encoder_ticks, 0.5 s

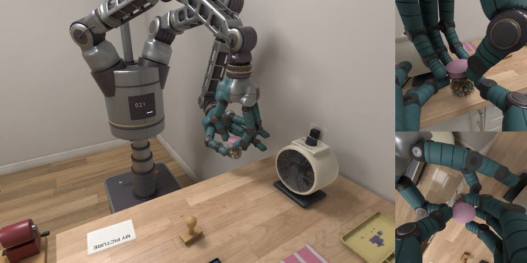R joints -46 75 -45 64 30 60 -21, 778 175 156, 0 1 -100, 86 51 1, 49, tips 0 -33 231, 37 21 231, 0 44 236, -37 23 232. L joints 7 65 -14 123 -24 -85 71, 773 181 105, 95 -22 -23, -25 -96 -13, 51, tips 0 42 231, 37 -125 232, 0 -38 234, -37 -124 232. Torso joints 264. Camera 1380 -327 567, -78 44 -45, 49 87 0
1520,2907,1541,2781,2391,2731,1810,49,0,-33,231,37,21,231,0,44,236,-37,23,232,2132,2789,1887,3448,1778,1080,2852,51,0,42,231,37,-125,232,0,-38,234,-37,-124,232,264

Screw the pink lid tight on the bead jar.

1486,2951,1446,2771,2498,2773,2304,34,0,-14,223,37,20,231,0,13,227,-37,20,231,2132,2791,1888,3447,1781,1078,2849,37,0,17,223,37,-125,232,0,-1,220,-37,-124,232,265
